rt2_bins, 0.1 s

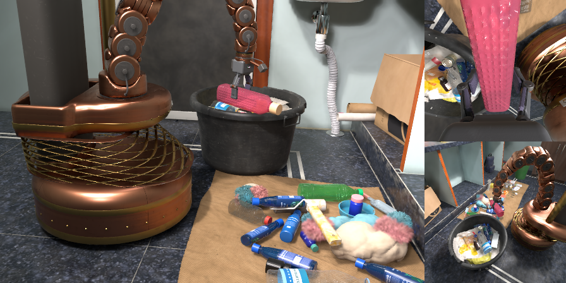R 438 216 401, -4 2 -100, -60 -80 0, 65. Camera 498 -1346 808, -10 93 -36, 99 11 2

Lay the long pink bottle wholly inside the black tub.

0 123 146 127 128 128 126 92
